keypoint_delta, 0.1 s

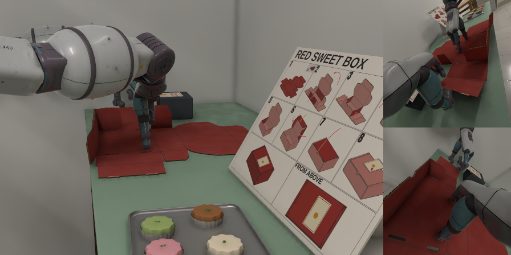R -123 298 1061, 1 100 0, -12 0 99, 72, tips 21 -7 153, 20 117 156, 9 55 83. L -202 274 1311, 11 99 -9, -77 15 62, 26, tips 24 -26 133, 25 -91 135, 8 -54 93. Base. Camera 318, 0 25 97, 100 0 0

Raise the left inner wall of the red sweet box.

R500514498497499514500499484t500506501i502500500m500500501 L501506503503499496497500502t502498499i500500500m500500500 B500500500
